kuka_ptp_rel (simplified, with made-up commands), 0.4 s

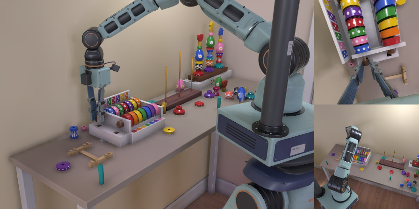R joints -20 58 35 75 -35 57 -52, 491 393 80, 0 1 -100, -92 -39 0, 23. Torso joints 378. Base. Camera -671 772 591, 82 -44 -36, -47 -88 1

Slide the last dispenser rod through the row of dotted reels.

PTP_REL {A1 0.90, A2 -0.50, A3 -0.15, A4 0.84, A5 -0.02, A6 -0.20, A7 -0.57}
GRIP(13.0)
